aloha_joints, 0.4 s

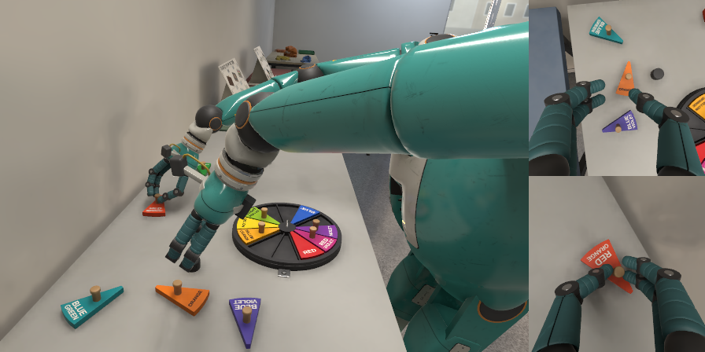R joints 79 28 -80 49 -99 37 -115, 697 -65 38, 50 31 -81, 81 -48 32, 12, tips 0 -14 146, 12 15 146, -12 15 147. L joints 85 80 -87 114 -109 52 -38, 510 279 141, 45 -9 -89, -18 -98 1, 32, tips 0 25 146, 12 -24 147, -12 -24 147. Torso joints 487. Base. Camera 377 701 460, 6 -91 -41, -99 -9 5
[1.482, 1.390, -1.526, 1.983, -1.907, 0.911, -0.669, 0.25, 0.000, 0.025, 0.146, 0.012, -0.024, 0.147, -0.012, -0.024, 0.147, 1.383, 0.485, -1.394, 0.849, -1.721, 0.651, -2.008, 0.10, 0.000, -0.014, 0.146, 0.012, 0.015, 0.146, -0.012, 0.015, 0.147, 0.487, 0.000, 0.000, 0.000]

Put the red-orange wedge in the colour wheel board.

[1.482, 1.390, -1.526, 1.982, -1.906, 0.910, -0.670, 0.25, 0.000, 0.026, 0.145, 0.012, -0.023, 0.147, -0.012, -0.024, 0.147, 1.377, 0.469, -1.396, 0.823, -1.719, 0.648, -2.022, 0.00, 0.000, -0.005, 0.143, 0.012, 0.010, 0.145, -0.012, 0.009, 0.144, 0.487, 0.000, 0.000, 0.000]
